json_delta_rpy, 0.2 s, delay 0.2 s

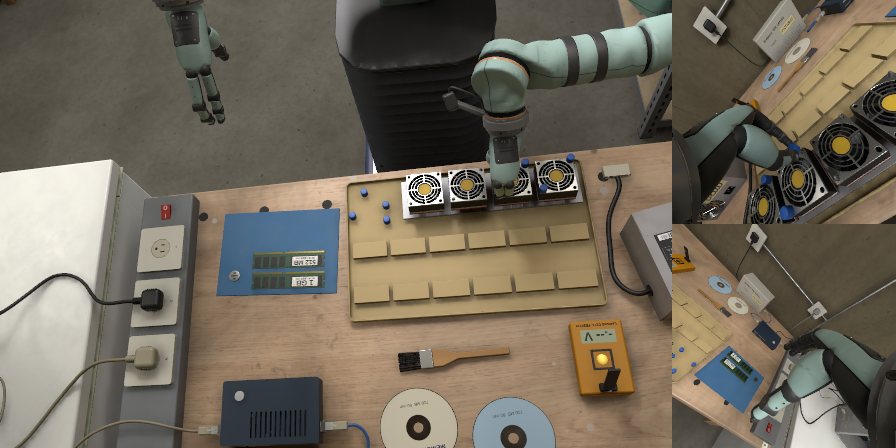R 446 -233 1245, 0 0 -100, 100 0 0, 81, tips 13 -10 103, 18 89 104, 3 90 105. L 483 138 956, 0 0 -100, -100 -9 0, 2, tips 13 -29 104, 13 -49 106, 6 -38 54. Camera 932 75 1900, -38 -20 -90, -3 98 -20

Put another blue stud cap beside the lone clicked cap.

{"left": {"position": {"x": 0.2, "y": 0.1, "z": -5.0}, "grip": 0.00}}
